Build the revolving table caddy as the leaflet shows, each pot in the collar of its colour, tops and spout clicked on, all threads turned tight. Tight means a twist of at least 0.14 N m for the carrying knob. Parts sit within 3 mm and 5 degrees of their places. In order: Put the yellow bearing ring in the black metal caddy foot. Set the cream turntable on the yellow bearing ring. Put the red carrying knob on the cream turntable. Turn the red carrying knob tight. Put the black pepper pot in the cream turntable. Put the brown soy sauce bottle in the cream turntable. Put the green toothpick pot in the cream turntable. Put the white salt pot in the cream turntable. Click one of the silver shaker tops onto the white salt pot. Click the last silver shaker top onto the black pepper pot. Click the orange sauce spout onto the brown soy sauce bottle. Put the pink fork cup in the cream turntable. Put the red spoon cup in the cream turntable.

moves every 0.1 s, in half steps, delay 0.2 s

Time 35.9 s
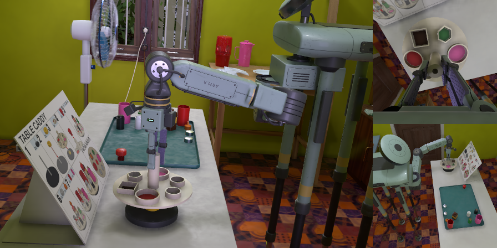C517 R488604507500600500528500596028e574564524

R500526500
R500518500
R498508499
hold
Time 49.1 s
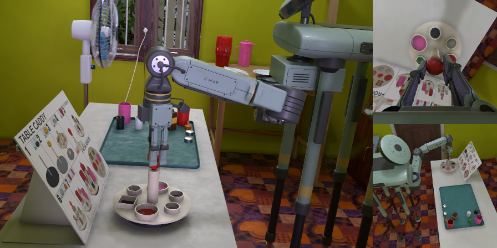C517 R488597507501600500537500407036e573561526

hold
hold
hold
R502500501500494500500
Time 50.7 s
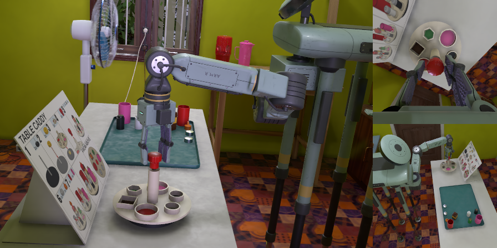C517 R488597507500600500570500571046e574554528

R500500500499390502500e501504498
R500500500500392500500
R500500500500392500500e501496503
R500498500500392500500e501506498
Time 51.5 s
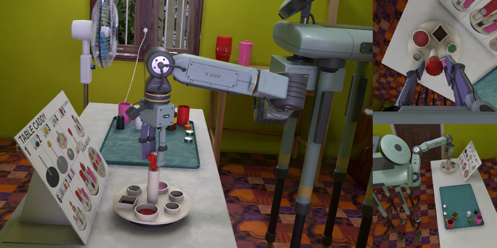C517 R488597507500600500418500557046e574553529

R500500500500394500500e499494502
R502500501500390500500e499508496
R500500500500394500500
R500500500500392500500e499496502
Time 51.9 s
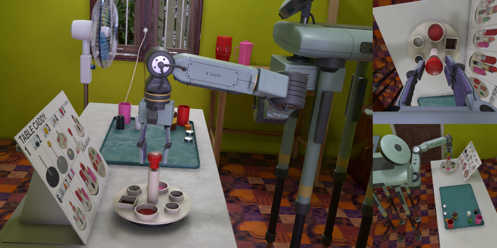C517 R488597507500600500402500479046e574554528

R500500500500390500500e499506497
R500500500500392500500
R500500500500394500500e499494502
R500500500500400500500
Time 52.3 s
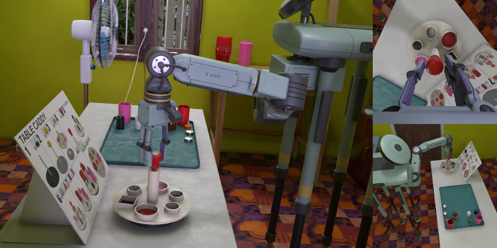C517 R488597507500600500449500414046e574553528

R500500500502436501500e500500500
hold
R500500500500498500500
R500500500500500500460
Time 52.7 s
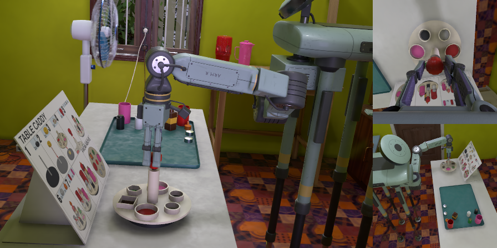C517 R488597507500600500485500401046e574553528

R500500500500500500460
R500500500500500500460
R500500500500500500460
hold
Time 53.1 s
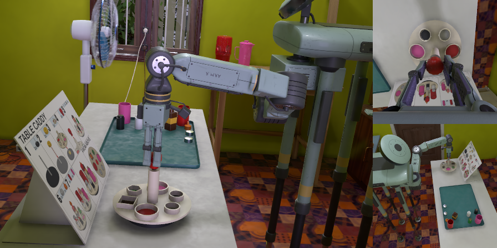C517 R488597507500600500485500401037e574553528

hold
R500500500500508500500
R500500500500546500500
R500500500500586500500
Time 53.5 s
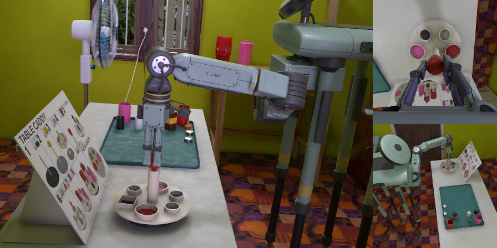C517 R488597507500600500483500402036e574553528

R500500500500604500500
R501500498500606500500
R501500498499610502500
R499500497499606502500
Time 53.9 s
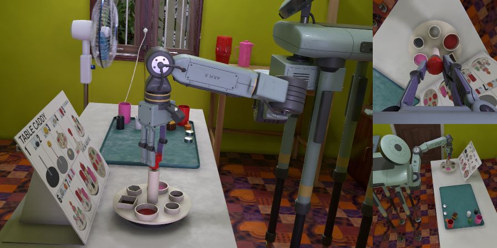C517 R488597507500600501421501438036e574556527

R499500497500610500500
R499500497499606502500
R499500497499608502500
R497500497499610502500
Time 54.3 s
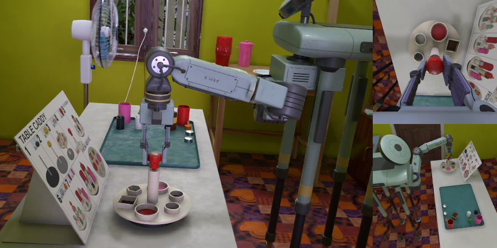C517 R488597507500600500401500515036e573560526

R496500499499608502500e501494503
R496500499499608502500
R496500499499610502500
R496500499499608502500
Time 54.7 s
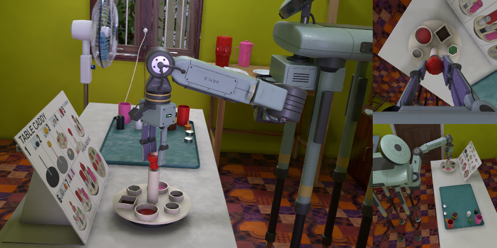C517 R489597507501600500444500583036e573560526

R496500499501608503500e499490502
R496500499502608501500
R496500501502608501500
R496500501502608501500
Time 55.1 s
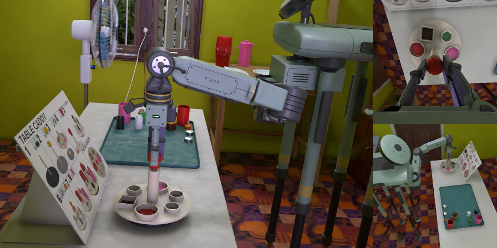C517 R489597507501600500523500597036e573560526

R496500501502608501500e501494503
R496500501502608501500
R497500501502608501500
R497500503502610501500
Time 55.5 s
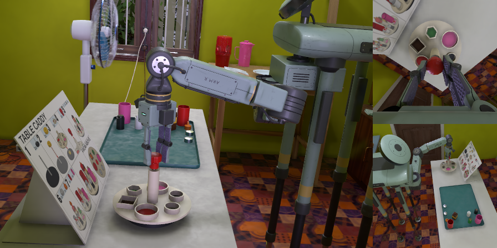C517 R488597507500600499586500550036e573561526

R497500503500610500500e499486504
R497500503500610500500
R499498502500610500500
R499498502500608500500
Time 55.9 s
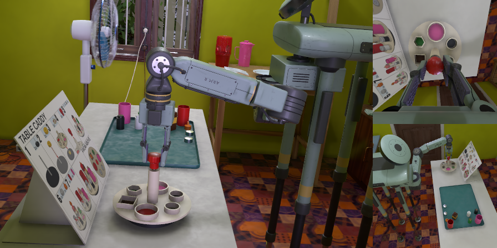C517 R488597507500600500596500470036e573561526

R499498502500608500500
R499498502500600500500
R499498502500562500500
R500498500500520500500
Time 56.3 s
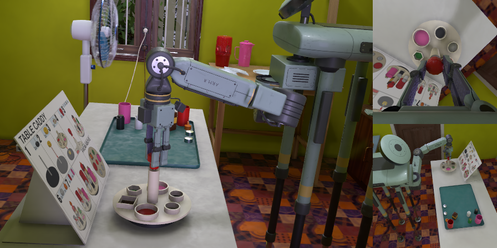C517 R488597507500600500544500410036e572564525

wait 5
R502496501
hold
hold
R502496501500500500510
hold
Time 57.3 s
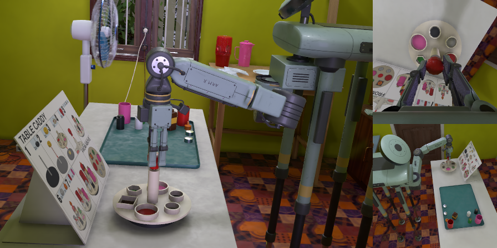C517 R488597507500600500536500407036e572564525

hold
R500500500
hold
hold
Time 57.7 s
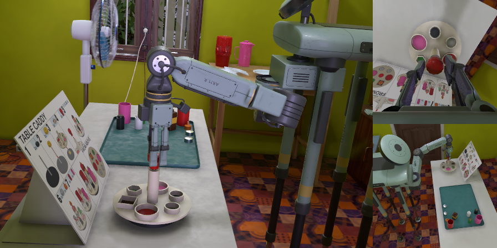C517 R488597507500600500536500407046e573564525

R500500500500476500500
R500500500500432500500
R500500500500402500500
R500500500500394500500e504480506
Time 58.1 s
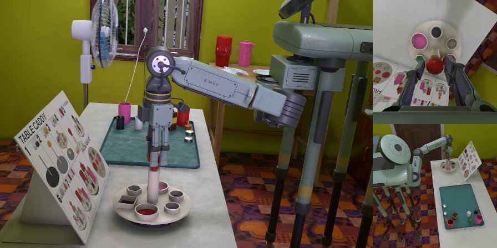C517 R488597507500600500565500424046e573563525

R500500500501392498500
R500500500500392500500
R500500500500390500500
R500500500500392500500
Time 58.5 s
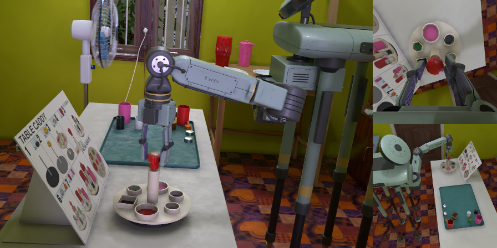C517 R488597507500600500599500486046e573559526

R500500500500392500500
R500498500500392500500
R500500500500394500500
R500500500499394502500
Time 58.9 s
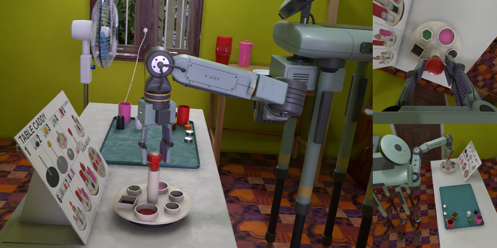C517 R488597507501600500577500563046e574556527

R500500500500394500500e504496501
R500500500500392500500
R500500500500394500500e501492503
R500498500500394500500e501506498
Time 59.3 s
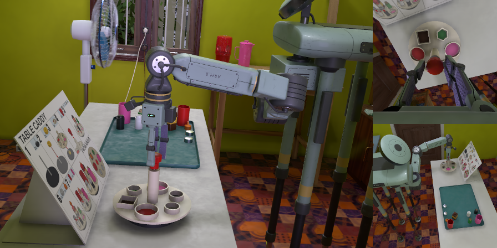C517 R488597507500600500506500600046e574553528

R500500500500392500500
R500502500500394500500e501494503
R500500500500392500500e501504498
R500498500500392500500e503510497
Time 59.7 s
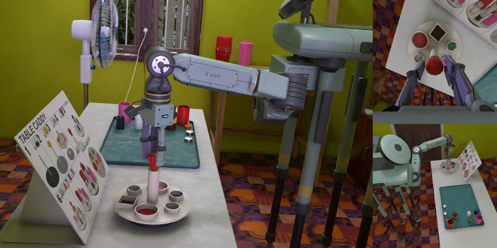C517 R488597507500600500424500565046e574553528

R500500500500394500500
R500500500500392500500e500500500
R500500500500394500500e499504497
R500500500500394500500
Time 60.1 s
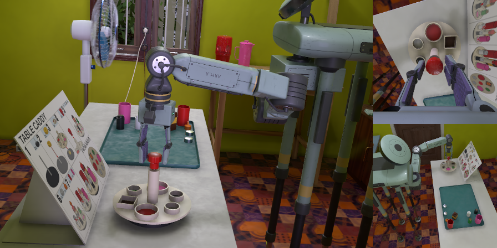C517 R488597507500600500401500489046e574554528

R500500500500394500500e500502500
R500500500500392500500e499508497
R500502500500390500500
R500500500500394500500e501492503
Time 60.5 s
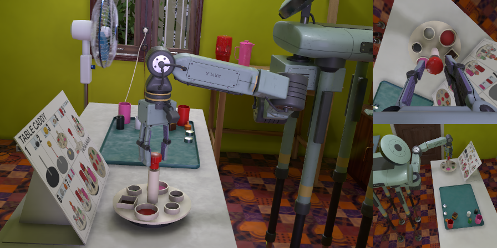C517 R488597507500600500433500426046e574554528

R502498501500416500500
R500500500500460500500
hold
hold
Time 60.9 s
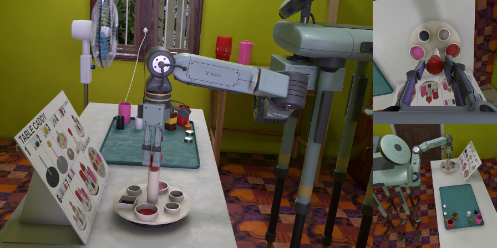C517 R488597507500600499484499401046e575552529

R500500500502500501460
R500500500502500501460
R501500498500500500460
R500500500500500500460
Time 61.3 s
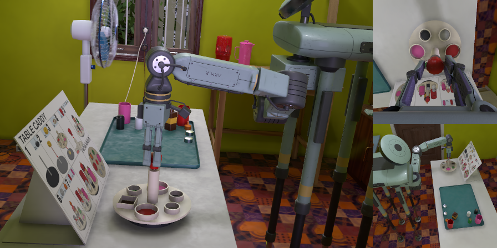C517 R488597507500600500484500401041e575552529

hold
hold
hold
hold
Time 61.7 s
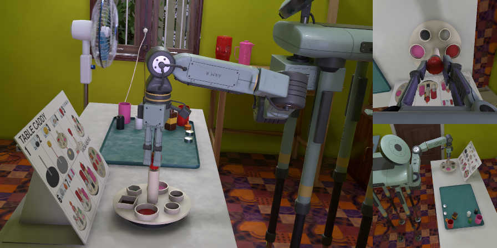C517 R488597507500600500484500401036e575552529

R500500500500524500500
R500500500498568499500
R500500500498598499500
R500500500500608500500
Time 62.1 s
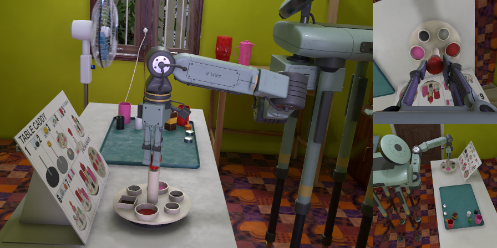C517 R488597507500600500462500408036e574554528

R500500500500608500500
R500500500499610502500
R501500498499610502500
R499500497500606500500e496522494
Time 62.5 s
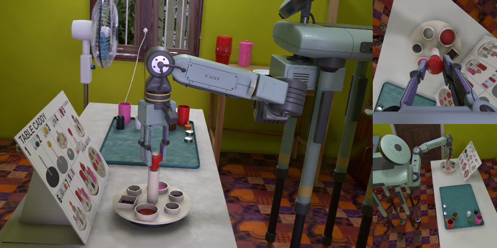C517 R488597507500600500406500466036e574557527

R498500499500608500500
R498500499499608502500
R498500499499610502500e504494501
R498500499500608500500
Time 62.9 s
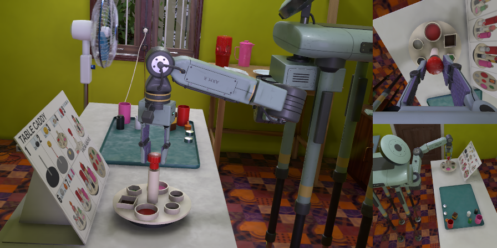C517 R488597507500600500411500545036e573561525

R498500499500608500500
R498498499501608503500
R498498499501608503500e502494501
R498498499500610500500
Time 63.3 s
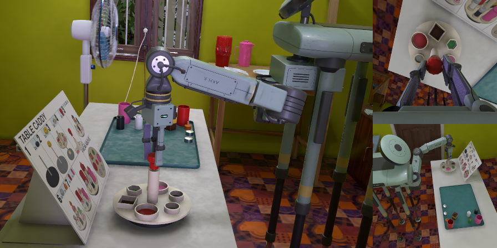C517 R489597507500600500472500596036e573562525

R498498499500608500500e500502500
R497498501502608501500
R497498501502606501500e501492503
R497498501502608501500e502486505
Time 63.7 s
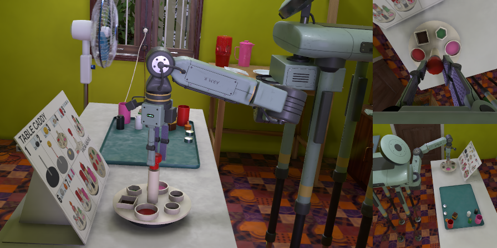C517 R488597507500600500552500585036e573562525

R497498501502608501500
R497498501500608500500
R499498502500610500500e500498500
R499498502500608500500e503488503
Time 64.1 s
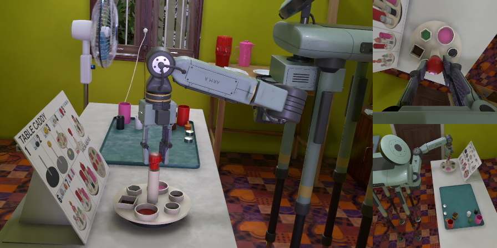C517 R488597507500600500598500521036e573562525

R499498502500608500500
R499498502500610500500
R499498502500608500500
R499498502500608500500
